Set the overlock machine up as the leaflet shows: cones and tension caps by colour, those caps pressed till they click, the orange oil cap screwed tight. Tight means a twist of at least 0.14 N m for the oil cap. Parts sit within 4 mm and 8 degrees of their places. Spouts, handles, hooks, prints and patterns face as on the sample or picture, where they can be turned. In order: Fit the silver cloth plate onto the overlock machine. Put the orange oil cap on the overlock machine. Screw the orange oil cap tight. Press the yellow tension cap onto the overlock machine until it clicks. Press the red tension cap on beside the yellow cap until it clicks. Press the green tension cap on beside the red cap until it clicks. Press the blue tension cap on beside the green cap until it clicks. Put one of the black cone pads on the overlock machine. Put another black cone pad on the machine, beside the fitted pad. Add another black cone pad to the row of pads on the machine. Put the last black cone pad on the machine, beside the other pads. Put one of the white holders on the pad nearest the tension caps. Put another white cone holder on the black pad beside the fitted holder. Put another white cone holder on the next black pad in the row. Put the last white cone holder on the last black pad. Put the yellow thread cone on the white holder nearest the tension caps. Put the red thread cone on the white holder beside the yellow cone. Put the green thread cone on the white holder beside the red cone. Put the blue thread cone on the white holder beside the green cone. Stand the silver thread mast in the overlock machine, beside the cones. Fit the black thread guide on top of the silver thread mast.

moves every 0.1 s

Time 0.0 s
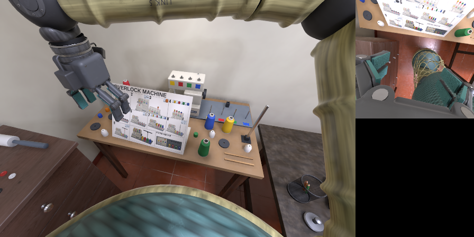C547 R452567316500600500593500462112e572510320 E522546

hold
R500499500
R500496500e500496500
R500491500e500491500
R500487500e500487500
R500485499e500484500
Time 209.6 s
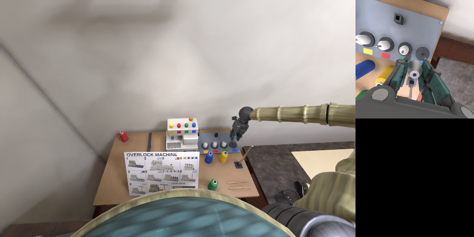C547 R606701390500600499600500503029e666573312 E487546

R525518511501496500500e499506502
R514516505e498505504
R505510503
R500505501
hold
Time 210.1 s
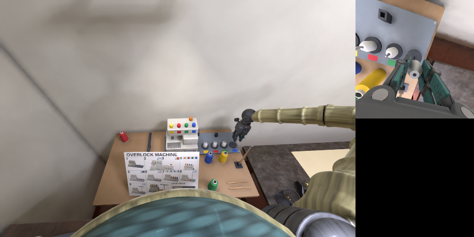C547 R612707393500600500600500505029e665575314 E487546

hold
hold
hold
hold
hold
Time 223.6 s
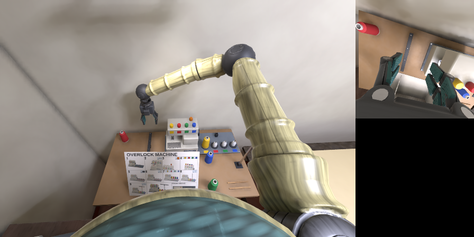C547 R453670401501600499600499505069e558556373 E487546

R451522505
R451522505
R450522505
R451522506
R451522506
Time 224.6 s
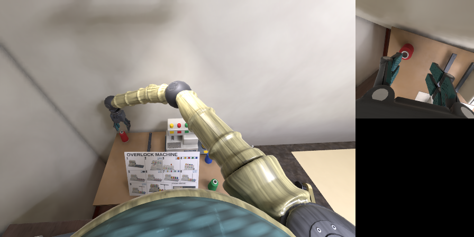C547 R399694406501600499600499505069e503588364 E487546

R472519503
R484517503
R494512503
R500506502
R501502501
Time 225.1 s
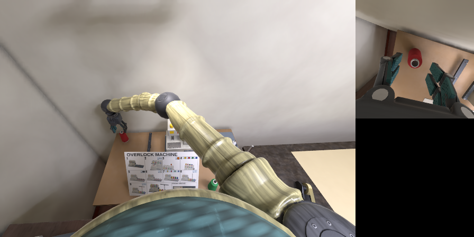C547 R392700407501600500600499505069e491597357 E487546

hold
hold
hold
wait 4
R501500501
hold
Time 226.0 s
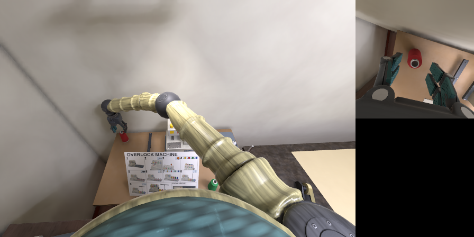C547 R392700407501600500600499505069e492597357 E487546

hold
hold
R500507500
R500515501
R500523500
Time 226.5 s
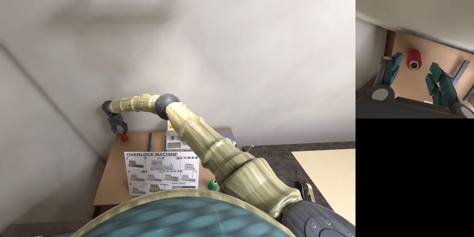C547 R392704408501600500600499505069e491600357 E487546

R500526500
R500524500
R501520500
R501513500
R500506500
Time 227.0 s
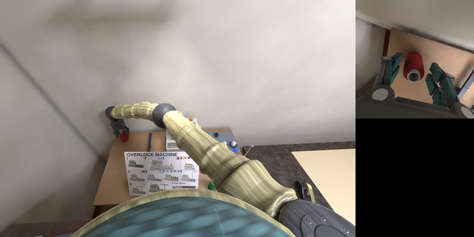C547 R393715408501600500600499505069e488609352 E487546

hold
R500500500500500501500
R500500500500500501464
hold
hold
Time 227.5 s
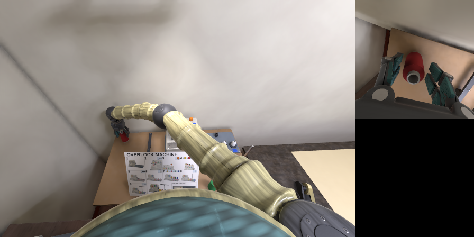C547 R392716408500600500600500505057e488609353 E487546

hold
hold
hold
R500498500
R501491499
R502483497
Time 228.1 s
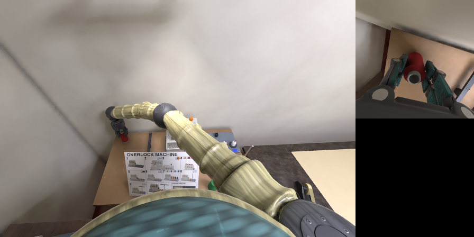C547 R393714408500600500600500505044e489608353 E487546

R511480490
R522481481
R532480475e542462527
R538480471e545460524
R541479469499500499500e543462520
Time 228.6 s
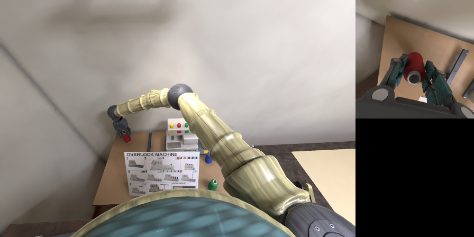C547 R405704397499600501600501505044e508589366 E487546

R542480469e541464516
R542481471
R544481472
R545481473
R545481475
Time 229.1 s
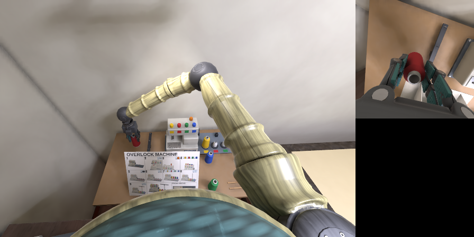C547 R429693382500600501600500505044e530570372 E487546

R547482477
R548483478
R549484480
R549484483
R551486485
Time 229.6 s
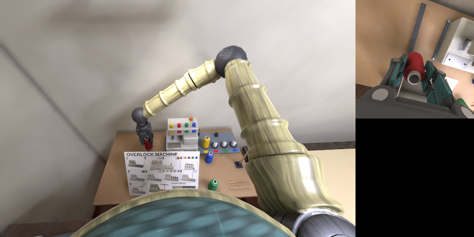C547 R455683370500600501600500505044e554557373 E487546

R551487487
R552487489
R554488491
R553488494
R554488497
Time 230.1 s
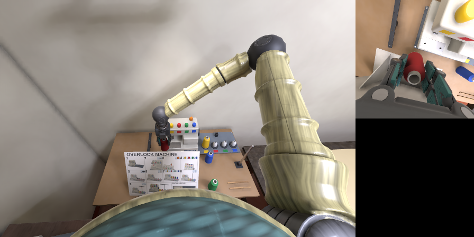C547 R484676365499600500600501505044e581548368 E487546

R554488500
R554488502
R554489505
R554490507e554497475
R553492510e553500473
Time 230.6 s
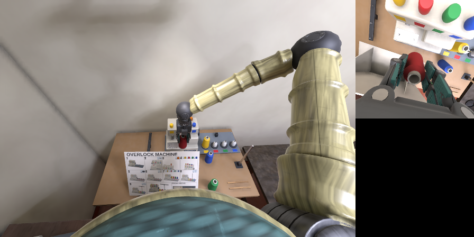C547 R513671366499600500600501505044e611543357 E487546

R554493512e550503471
R553496515
R553498517
R551502518
R551504520
